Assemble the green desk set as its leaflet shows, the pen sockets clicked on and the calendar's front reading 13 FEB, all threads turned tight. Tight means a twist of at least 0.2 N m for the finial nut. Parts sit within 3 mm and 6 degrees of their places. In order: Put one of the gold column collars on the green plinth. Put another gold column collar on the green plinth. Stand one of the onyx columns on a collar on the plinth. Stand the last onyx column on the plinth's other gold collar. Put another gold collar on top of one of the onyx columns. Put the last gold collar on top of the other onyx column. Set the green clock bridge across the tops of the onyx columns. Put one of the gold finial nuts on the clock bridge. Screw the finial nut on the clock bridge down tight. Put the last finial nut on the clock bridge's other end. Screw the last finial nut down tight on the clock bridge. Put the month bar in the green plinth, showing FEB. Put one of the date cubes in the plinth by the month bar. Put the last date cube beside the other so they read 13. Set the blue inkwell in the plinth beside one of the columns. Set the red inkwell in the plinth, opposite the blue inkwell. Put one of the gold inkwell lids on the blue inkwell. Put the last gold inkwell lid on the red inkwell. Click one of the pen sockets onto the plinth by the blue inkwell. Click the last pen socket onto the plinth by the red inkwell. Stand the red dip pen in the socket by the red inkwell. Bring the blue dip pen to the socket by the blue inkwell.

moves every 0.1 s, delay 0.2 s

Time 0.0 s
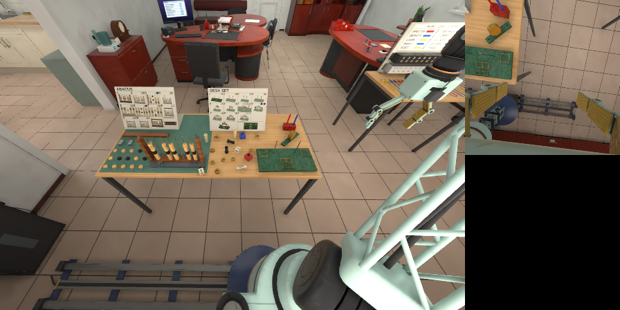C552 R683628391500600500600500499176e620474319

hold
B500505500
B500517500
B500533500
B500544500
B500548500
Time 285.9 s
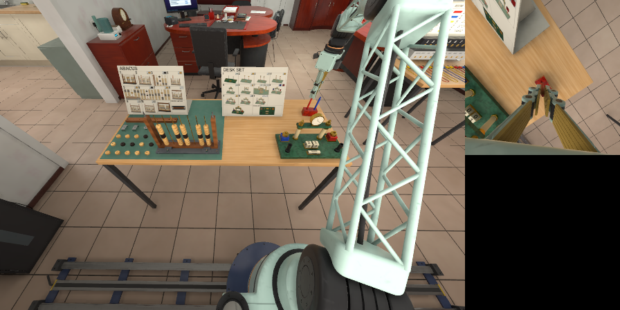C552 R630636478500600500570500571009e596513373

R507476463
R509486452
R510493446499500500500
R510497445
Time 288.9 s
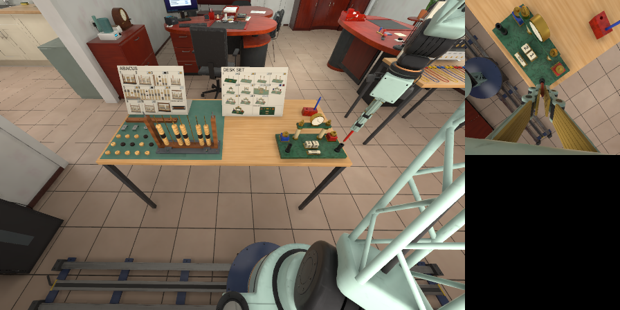C552 R647626389498600502570500571009e601463314

R500512500
R500517500
R500521500
R500518500
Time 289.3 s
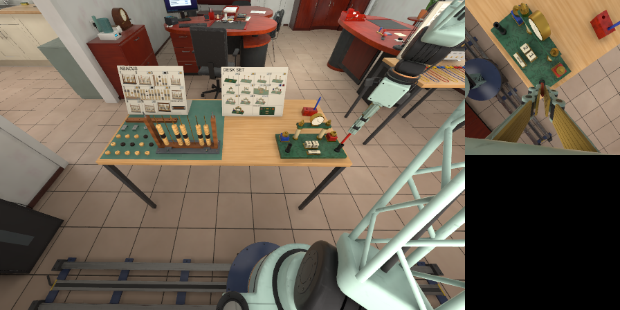C552 R647631389497600502570500571009e602465317

R500512500
hold
R500502500
hold
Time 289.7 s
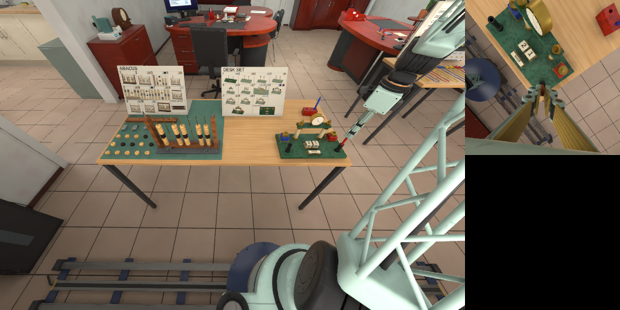C552 R647638389497600502570500571009e604468319

hold
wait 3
R500501499
hold
hold
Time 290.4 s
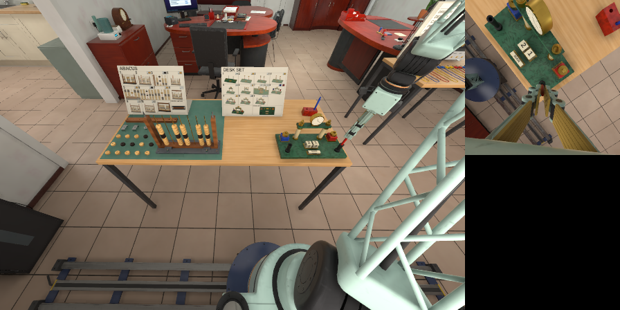C552 R647638389497600502570500571009e604468319

hold
R500500500500500500514
hold
hold
hold
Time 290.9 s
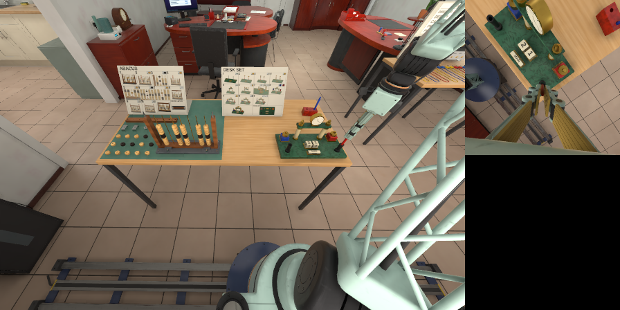C552 R647638389497600502570500571011e604468319

R500498500
R500488500
R500477500
R501467499
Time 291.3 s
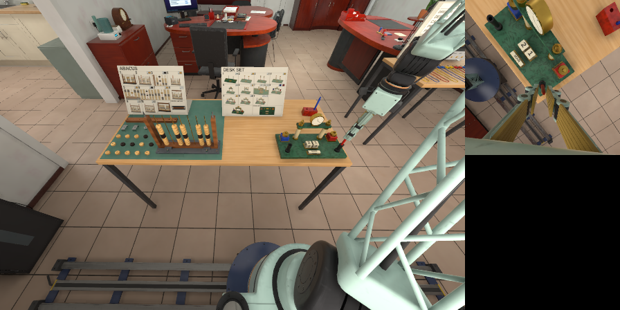C552 R647638389497600502570500571023e604467319

R501464500
R500470508500503500500
R499482519499506500504
R498493534499509500500
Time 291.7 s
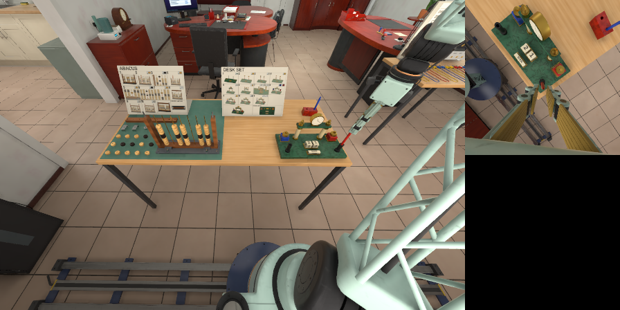C552 R647625389498600503570500571023e600463313

R497499546499511500500
R497504554499513500500
R497507556500514500500
R497508555501514500500
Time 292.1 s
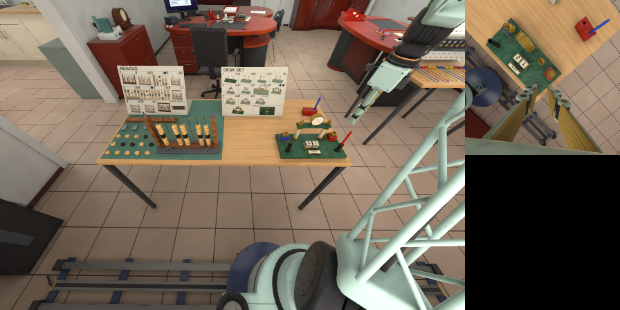C552 R647620402498600502579500562027e599465318

R496508555501514500500
R496509556501514499500
R496509556501513499500
R497508555502513499500
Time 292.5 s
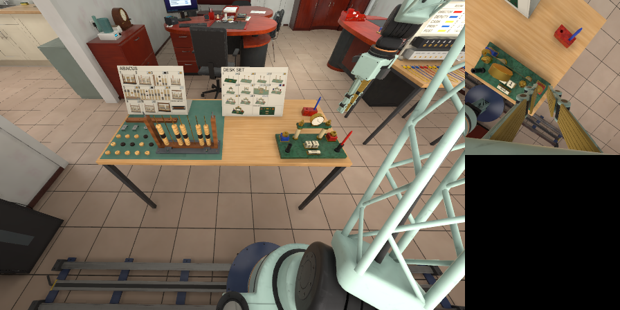C552 R645622425498600500590501544027e601476335

R497509556502514499500
R496509556502514499500
R496509556502513500500
R497509553502513500500
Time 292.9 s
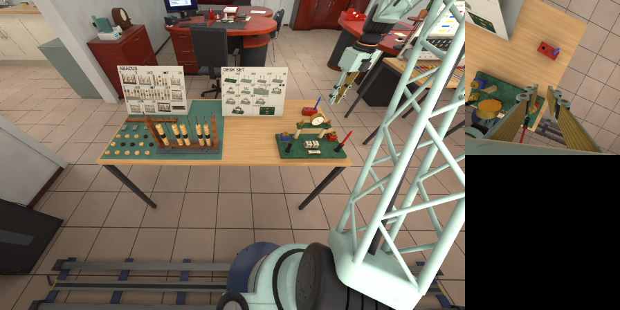C552 R644626451499600499597501522027e601494355

R497509549502512499500
R497507538502509499500
R499504525502506500500
R500503512
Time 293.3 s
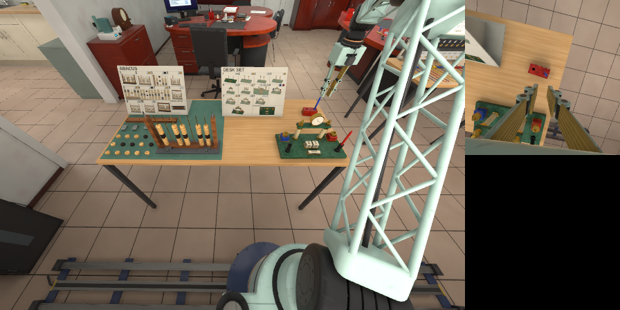C552 R642629472500600498600500504027e602511369

hold
hold
R500500500
R500501501
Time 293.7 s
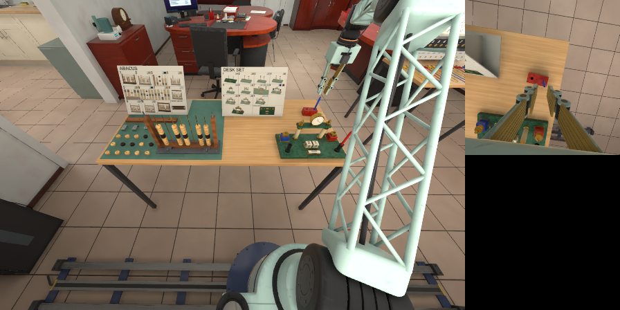C552 R642630477499600499600501501027e602513371

R502507502
R503514502
R503522502
R502525501
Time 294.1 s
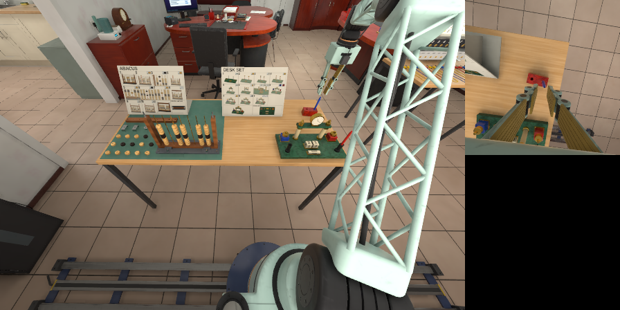C552 R643632477499600500600501501027e603515372

R501526501
R501523500
R500517499
R500511500
